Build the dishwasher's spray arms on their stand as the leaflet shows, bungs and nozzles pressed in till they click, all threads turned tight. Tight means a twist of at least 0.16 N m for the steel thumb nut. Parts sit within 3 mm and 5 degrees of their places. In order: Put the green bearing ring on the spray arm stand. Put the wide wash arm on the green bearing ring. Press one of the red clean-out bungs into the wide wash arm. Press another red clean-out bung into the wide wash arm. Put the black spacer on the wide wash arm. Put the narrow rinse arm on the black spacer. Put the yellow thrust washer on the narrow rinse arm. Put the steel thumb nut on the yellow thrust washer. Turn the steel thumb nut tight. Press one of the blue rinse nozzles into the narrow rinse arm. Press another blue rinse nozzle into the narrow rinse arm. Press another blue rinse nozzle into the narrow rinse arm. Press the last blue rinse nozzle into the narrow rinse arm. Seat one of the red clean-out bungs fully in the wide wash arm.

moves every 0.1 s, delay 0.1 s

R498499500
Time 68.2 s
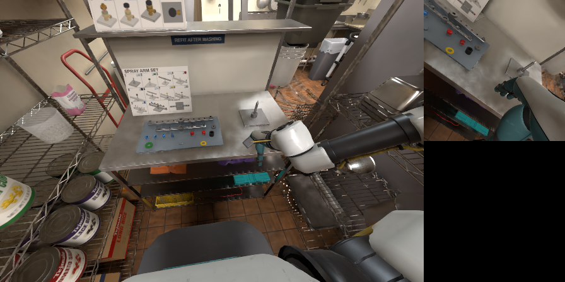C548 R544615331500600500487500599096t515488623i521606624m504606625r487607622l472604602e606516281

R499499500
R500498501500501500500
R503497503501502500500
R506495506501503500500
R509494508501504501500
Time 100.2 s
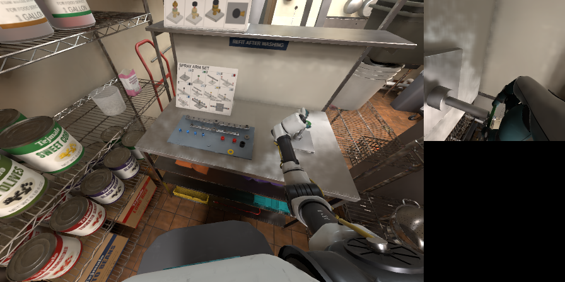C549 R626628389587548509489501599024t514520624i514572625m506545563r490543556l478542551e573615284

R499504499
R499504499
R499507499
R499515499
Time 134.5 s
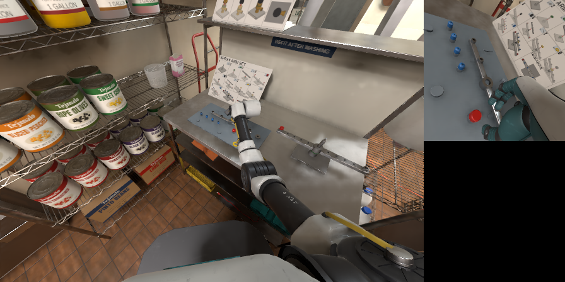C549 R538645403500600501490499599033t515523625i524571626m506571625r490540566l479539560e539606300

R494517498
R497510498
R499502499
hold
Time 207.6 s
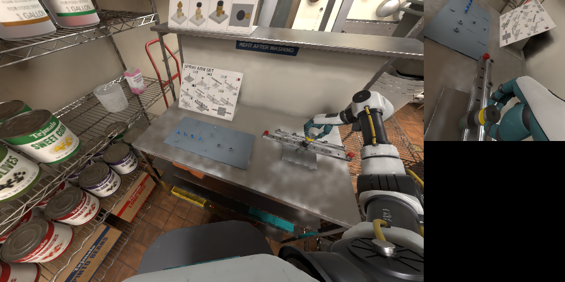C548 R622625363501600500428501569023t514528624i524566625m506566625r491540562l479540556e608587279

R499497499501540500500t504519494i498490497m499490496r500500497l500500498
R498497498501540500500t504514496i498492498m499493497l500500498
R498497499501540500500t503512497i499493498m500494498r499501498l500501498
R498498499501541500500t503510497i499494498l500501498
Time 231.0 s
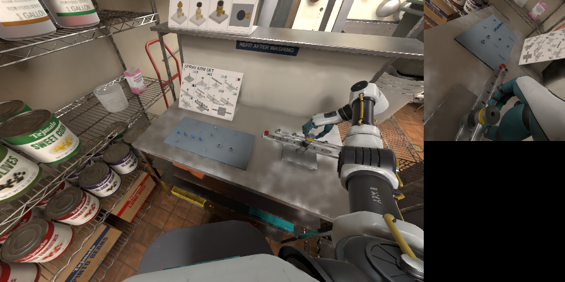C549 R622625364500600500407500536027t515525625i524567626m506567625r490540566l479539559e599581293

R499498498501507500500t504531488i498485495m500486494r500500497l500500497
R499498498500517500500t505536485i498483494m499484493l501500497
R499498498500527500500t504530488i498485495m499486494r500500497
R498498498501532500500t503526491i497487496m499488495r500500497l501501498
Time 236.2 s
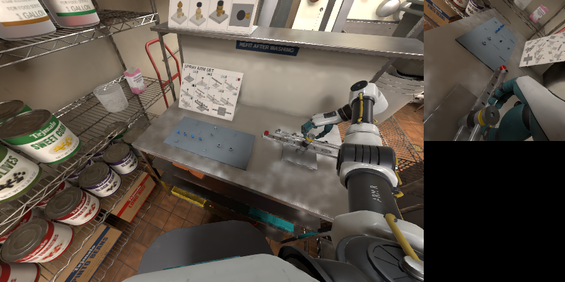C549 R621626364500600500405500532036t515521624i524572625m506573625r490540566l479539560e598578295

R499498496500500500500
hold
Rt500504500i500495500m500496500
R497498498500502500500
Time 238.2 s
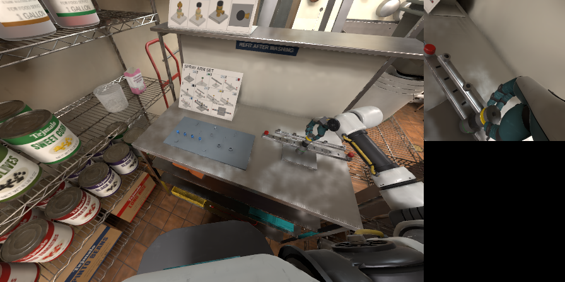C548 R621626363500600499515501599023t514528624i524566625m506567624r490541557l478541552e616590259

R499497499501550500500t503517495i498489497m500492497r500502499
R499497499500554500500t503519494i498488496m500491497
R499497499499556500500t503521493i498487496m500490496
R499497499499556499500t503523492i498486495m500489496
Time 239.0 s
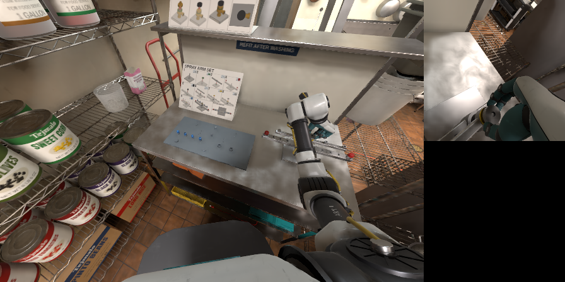C549 R622626363499600502600501499023t514527624i524565625m506566624r490543556l478542551e582608287

R498496498498536499500t503522493i498489497m500492497
R498496498499516499500t503521493
hold
Rt503520494m499492497
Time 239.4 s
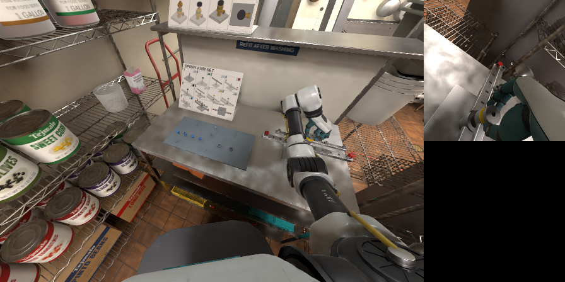C549 R622626363500600500591500458023t514527624i524565625m506566624r490543556l478542551e573599299

Rt503519494i498489497
R499497498500499500500t502512497i498493498m500496498
R499497498500497500500t500502500i500499500m501499500
R499497498500488500500t500498500i500502500m501502500
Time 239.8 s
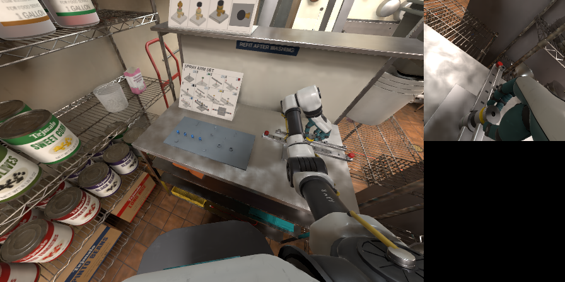C549 R622626363500600500592500460025t515526624i524566625m506567624r490543556l478542551e573599299

R499498498500470500500t499497500i500504500m500504500
R499498498500454500500t499495500i500505500m500506500r500499501l500499501
R499498498500446500500i500504500r500500503l500500503
R499498499500444500500m500502501r500499504l500499504
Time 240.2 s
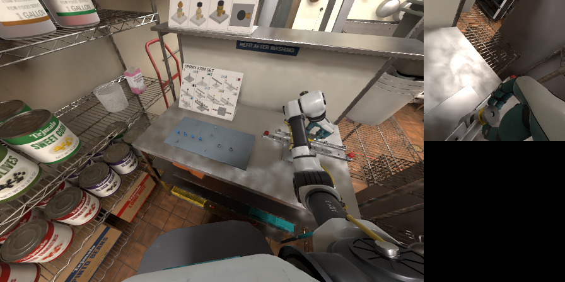C549 R622626363500600500600500505034t515522624i525571625m506572625r490543557l478541552e579606291

R499499500500444501500i499501500l501497504
R499499500500443501500r500497504l501498504
R498498499500443501500t501500500r500498504l501499504
R497497499501444501500r500499505
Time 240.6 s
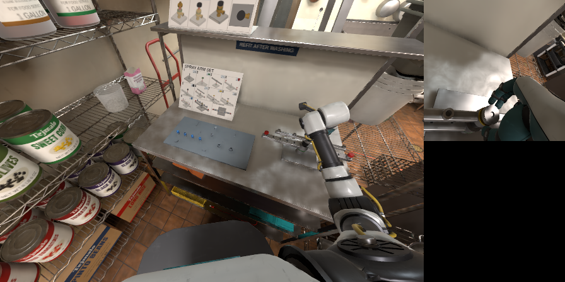C548 R622626363501600499566500575037t515521624i524572625m506573626r490540562l478539557e598607271

R497497499501449501500r500500502
R498497500501454501500r500500502
R499498501500458501500
R500498501500460501500
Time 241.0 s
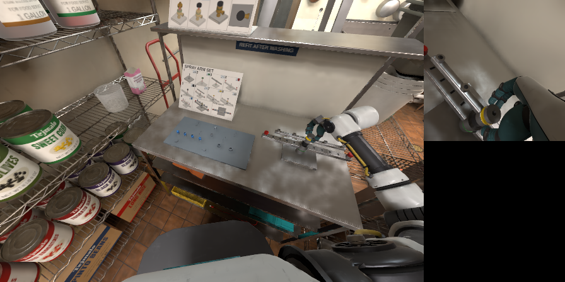C548 R621626363501600499495501600037t515521624i524572625m506573626r490540566l479539559e617587260

R500498500500461501500
R500498500500461501500
R499498499500459501500
R498498500500459500500
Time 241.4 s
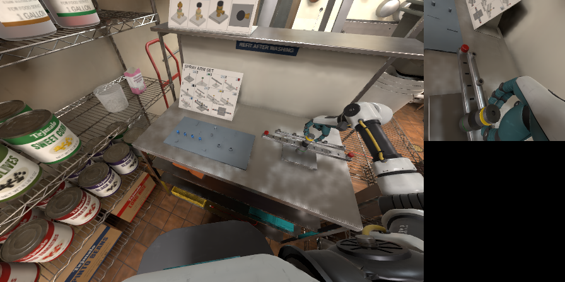C548 R622626363500600499442501582037t515521624i524572625m506573626r490540566l479539559e613588270

R498498500501465500500
R497498499500472500500
R498498498500476499500
R499498498500477499500
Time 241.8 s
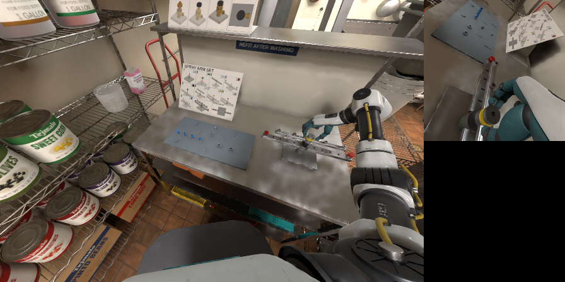C549 R621626363500600500415500553037t515521624i524572625m506573626r490540566l479539559e606586283

R499498498500479500500
R497498498499487500500
hold
hold
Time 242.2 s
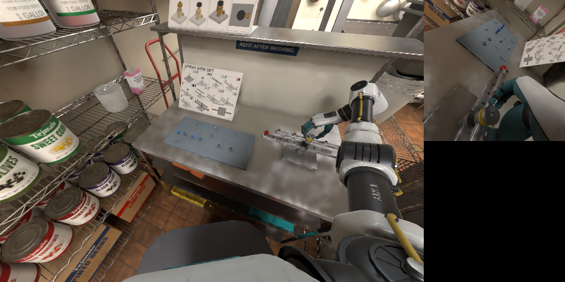C549 R621626364499600500405499531037t515521624i524572625m506573626r490540566l479539559e598577296

hold
R499497496
hold
Rt500505500i500495500m500495500
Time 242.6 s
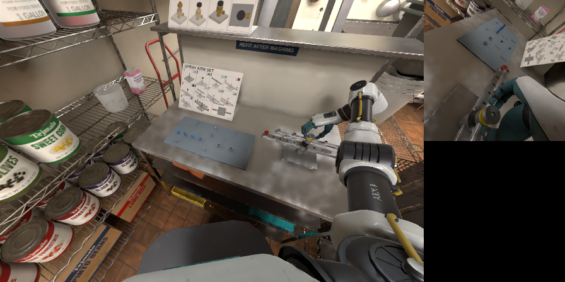C548 R622626363500600500405500531037t515521624i524572625m506573626r490540566l479539559e597577297

R498498498500503500500
R498498498501505500500t500505500i500495500m500494500
R498498497501505500500t500504500i500496500m500496500
R498498497500505500500t500510498i499495499m500495498r500500499
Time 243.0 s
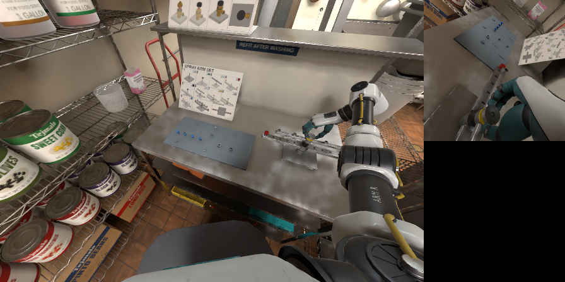C549 R621626364500600500407500536027t515525625i524567626m506567626r490540566l479539559e599580293

R498498497500505500500t503526491i498487496m499488494r500500497l500501498
R499498497500508500500t505536484i498482493m499483491l501500497
R499498498500518499500t504532487i498484494m499485493r500500497l501501497
R499497498500527499500t504530489i498484495m500485494r500500497l501501498
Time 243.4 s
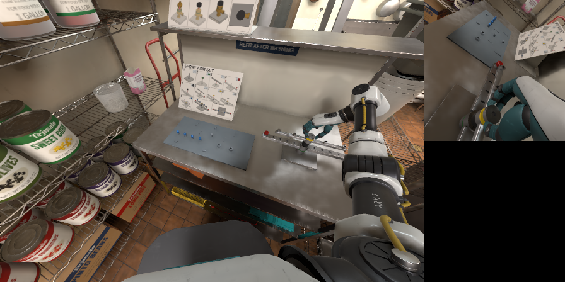C549 R622626363500600499411500545022t515528624i524566625m506565624r490540563l479539557e601583290

R498497498501532500500t503527490i497485495m500486495r500500497l501500498
R499497498501535500500t503524492i498487496m500488496r500500497l500500498
R499497498501539500500t503520494i498489497m500490497r500501497l500500498
R499498498501540500500t503515496i499491498m500492497r500501497l500500498
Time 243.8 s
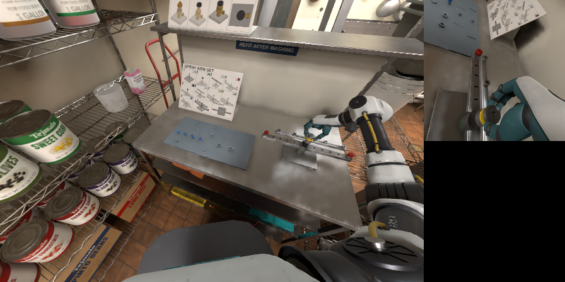C548 R621626363501600499447501585023t514528624i524566625m506566625r490540559l479540554e613587268

R498497499501540500500t503512497i499492498m500493498l500501498
R498497499500540500500t504510498i499493499m500493498r500501498
R498498499500541500500l500501499
R499498499501543500500t504512497i498493498r500501499l500501499
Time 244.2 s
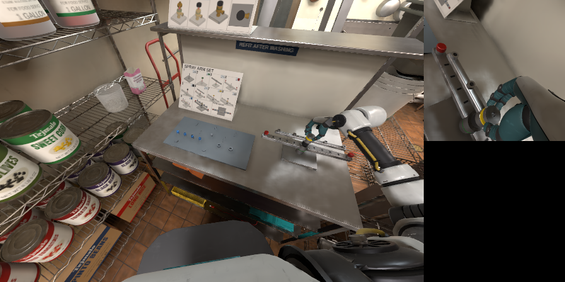C548 R621626363500600499500501600024t514527624i524566626m506567626r490541557l478541552e617588259

R499498498501546500500t504511497i498494498r500501499
R499498499500550499500t504510498r499502499
R499498499499553499500t504511497i499492498
R499498499499555500500t503515496i499490497m499491496
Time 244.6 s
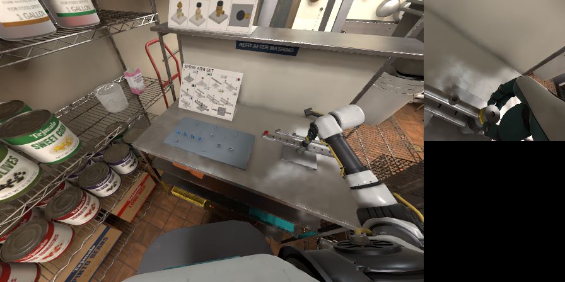C548 R621626363499600500556500583025t516527624i524567626m506566626r490543556l478542551e609599263

R499498499499556500500t502516495
R498498499499556499500i498490497
R498497499499556499500t502519494i498490497m500492497
R498497499499556499500t503521494i498488497m500491497
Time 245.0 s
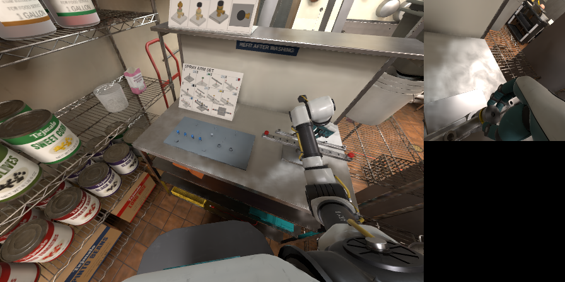C549 R622626363499600501598501519024t516527624i524566625m506565625r489543556l478542551e586609282

R498497498498553499500t503523492i498487496m500490496
R498497498498537499500i498488496
Rt504522493
Rt505520494i498489497m500490497
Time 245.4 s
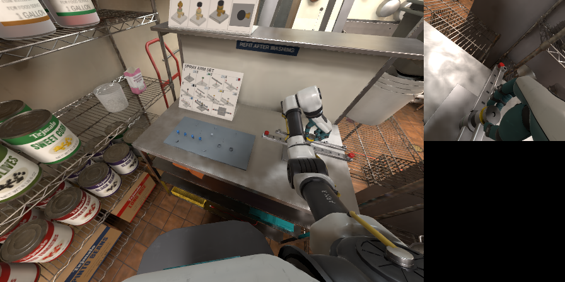C549 R622626363500600500592500460023t513527624i524565625m506566625r489543556l478542551e574600298

R498497497500501500500
Rt506519495i498490497m500491497
R498497498t506516496i498491497m500492497
R498497498500499500500t503510498i499495499m500495499
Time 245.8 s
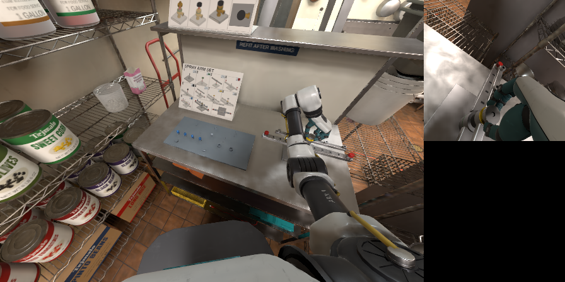C549 R622626363500600500591500459024t514527624i524565625m507566625r489543556l478542551e573599299

R498497498500498500500t500502500i500499500m500499500
R499498498500489500500t500499500i500502500m500502500
R499498498500471501500t500497500i500503500m500503500
R499498498500454501500t500495500i499506500m500506500r500499501l500499501
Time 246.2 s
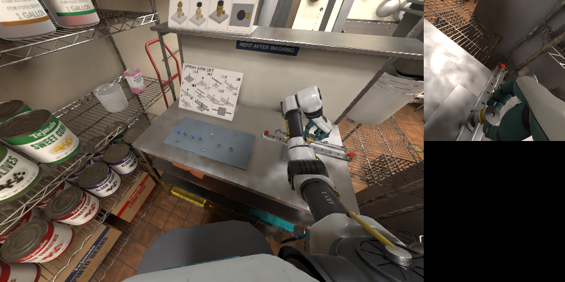C549 R622626363500600500595500470027t514525624i525567626m507567626r489543556l478542551e574601298

R500498498500446500500t500495500i499505500m500506500r500499502l500500503
R500498499500444499500t501497500m500503500r500498506l500499504
R499498500500444500500t501500500r500499504l501497504
R498498500500443500500r500499507l501498505
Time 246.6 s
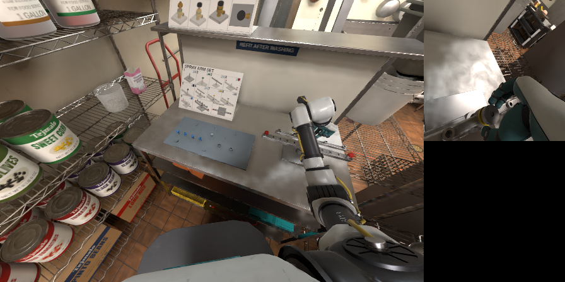C548 R622626363500600499590500543038t515520624i524573626m507573626r490541560l478541554e587609281

R498497500500444501500
R498497499501445501500r500499503
R498497499501450501500r500500501l501500501
R499497500501454501500
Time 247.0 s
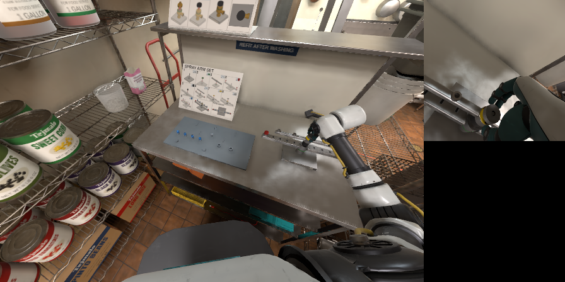C548 R621626363501600499532501595037t515521624i524573626m507573626r490540565l478539559e610598263

R499497501500458502500r500500501
R501497501500460501500
R501498501500461501500
R501498500501461501500
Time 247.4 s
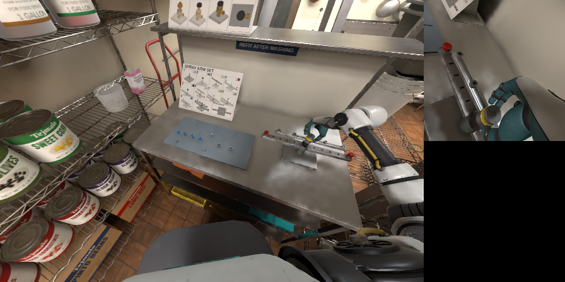C548 R621626363501600499473501596037t515521624i524573626m507573626r490540566l479539559e617586261

R499498499501460501500
R499498499500460500500
R498498500500465500500
R497498500500471500500
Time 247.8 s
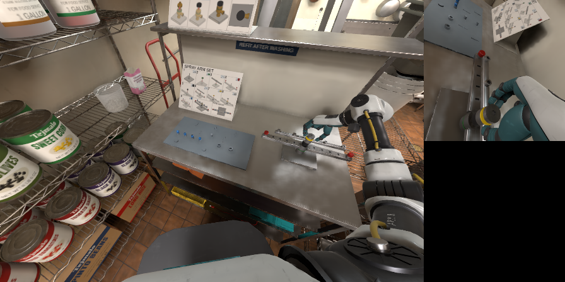C548 R622626363500600500423500564037t515521624i524573626m507573626r490540566l479539559e607587280

R498498498500476499500
R499498498500477499500
R499498498500480499500
R497497498500488500500
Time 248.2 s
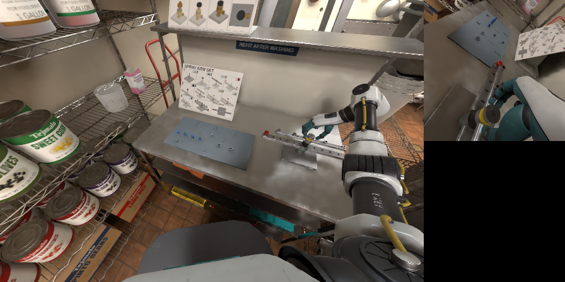C548 R622626364500600500408500538037t515521624i524573626m507573626r490540566l479539559e601583291

hold
R498498496499499499500
hold
hold
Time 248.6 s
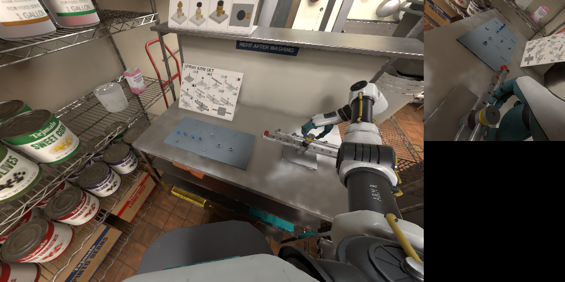C549 R621626363500600500405500531037t515521624i524573626m507573626r490540566l479539559e598578296

R499498498501502500500t500502500i500497500m500496500
R498497498501504500500t500505500i500494500m500494500
R499498497500505500500t500505500i500494500m500494499
R498498497500505500500t500504500i500495500m500495499
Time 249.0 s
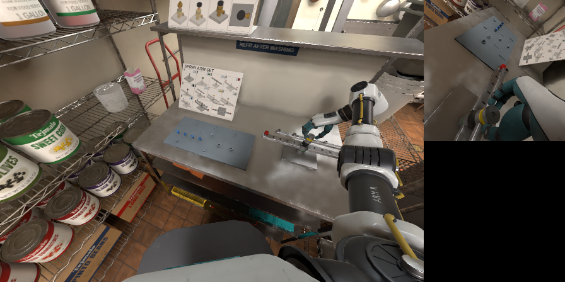C549 R622626363500600500406500535028t515525624i524568626m507568626r490540566l479539559e599580294

R498498498500506500500t500501500i500498500m500498500
R499498497500507500500t501515496i499492498m499492497r500500498l500500499
R500498498500516500500t503529490i498486495m499486494r500500497l500500497
R499498498500526499500t504531488i498485494m499485493l501500497
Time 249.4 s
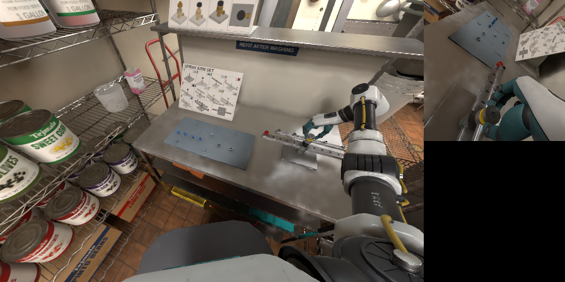C549 R622626363500600499412500547024t514527624i524566625m506566625r490540564l479539558e603584288

R499497498501533499500t505527490i498487495m499487494r500500497
R500497498501538500500t507524492i497488496m499487495r500500497l501501498
R500497499501542500500t509521493i497490497m499488495l500500498
R500497499501543500500t510518494i497491497m500489496r500500497l500500498
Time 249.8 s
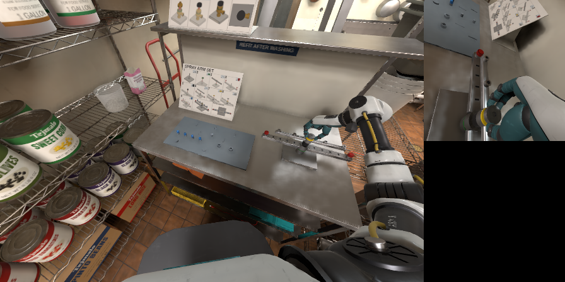C548 R622626363501600499446501584023t509529623i524566625m506567625r490540561l479540555e614588269

R499497499501541500500t512516496i498491498l500500498
R497497499501540500500t513514497i498491498m500491497r500501497l500501498
R497497499501542500500t514514497l500501498
R499497499501543500500t510513496i498493498m499491497r500501498
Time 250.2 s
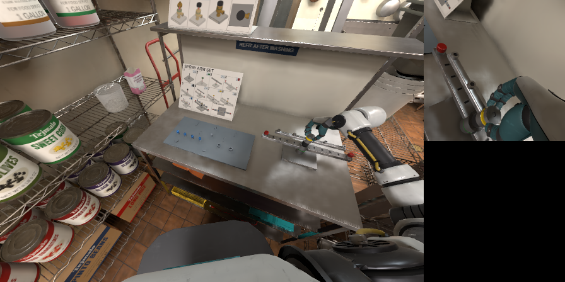C548 R621626363500600499493501600024t511527624i525565625m507568625r490540558l478540553e617586260

R501498499500546499500t507512497i498495499r500501498l500501499
R503498499500543499500t502511497m499488496
R502498498500527499500t499516495i498492497m499485494r500502499l500501499
Rt500518494i498492497
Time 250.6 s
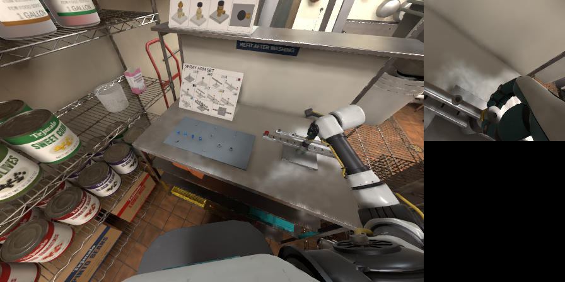C549 R621626363499600501549500587022t518529624i524564625m506568626r490541556l478541551e610598263

Rt502517495
Rt503518494
Rt502517495i498494498m500487495
R503498497499499500500t501508498i499497499m500494498
R503498497499497500500t500499500i500501500m499500500
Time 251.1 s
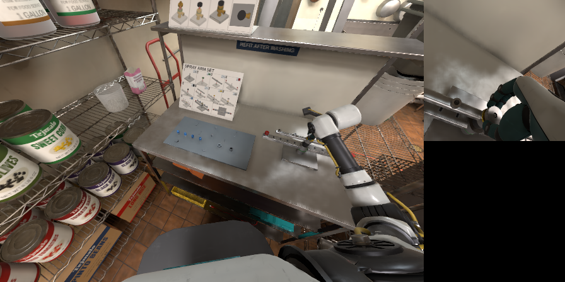C549 R621626363500600500552500586022t517529624i524564625m507568626r490543556l478542551e608600264

R503498497499496499500t500497500i500502500m499502500
R502499497500495499500t499496500i500504500m500504500
R500499498500484500500t498494500i499506500m500506500r500499502l500499501
R499498499500468500500t498494500i499506500m500503500r500498506l501498505
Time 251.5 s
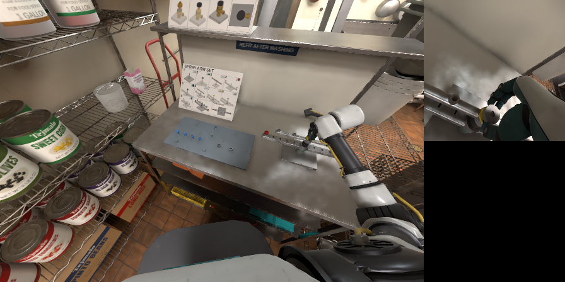C548 R622626363500600500541500591033t517524624i524570625m506573626r490543556l478541551e611597262

R498498499500459500500t499497500i499505500r500499505l501499504
R498498499500458501500i500502500l500500504
R499498500500459501500r500500502l500499504
R499497501500460500500l500499504
